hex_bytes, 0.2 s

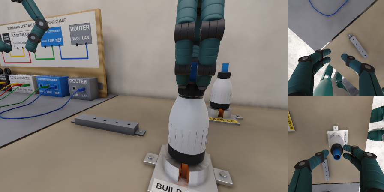R 67 13 177, 1 100 -1, -33 0 -94, 36, tips 0 -27 146, 12 26 147, -12 26 146. L -264 -40 281, 1 100 -1, 89 -1 45, 26, tips 0 22 145, 12 -21 147, -12 -21 147. Base. Head 6 14. Camera 1020, 0 25 97, 100 0 0

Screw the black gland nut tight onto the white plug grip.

7EF8067FE8007FE2A0B60800800800800800800800800800800800800800800800CA9800800800800800800800800800800800800800800
